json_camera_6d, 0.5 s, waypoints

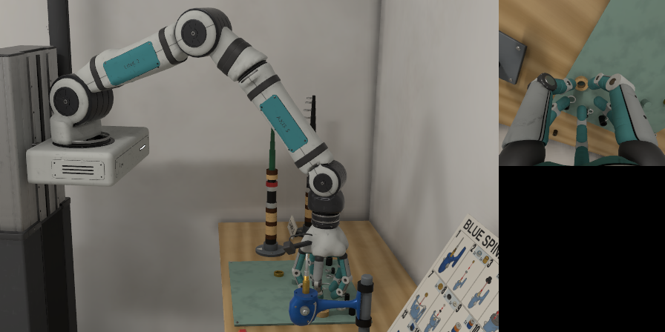R 159 269 1457, -1 97 25, 32 -23 92, 42, tips 0 -29 147, 28 -9 147, 17 24 147, -17 23 147, -28 -9 146. Camera 681, 1 -97 -25
{"arm": {"position": [0.159, 0.269, 1.457], "rotation": [-0.948, -0.092, 0.304, 0.317, -0.231, 0.920], "gripper": 0.042, "thumb": [0.000, -0.029, 0.147], "index": [0.028, -0.009, 0.147], "middle": [0.017, 0.024, 0.147], "ring": [-0.017, 0.023, 0.147], "little": [-0.028, -0.009, 0.146]}}

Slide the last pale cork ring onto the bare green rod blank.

{"arm": {"position": [0.160, 0.312, 1.468], "rotation": [-0.948, -0.091, 0.304, 0.317, -0.231, 0.920], "gripper": 0.036, "thumb": [0.000, -0.028, 0.147], "index": [0.026, -0.008, 0.147], "middle": [0.017, 0.022, 0.147], "ring": [-0.016, 0.022, 0.147], "little": [-0.028, -0.009, 0.147]}}
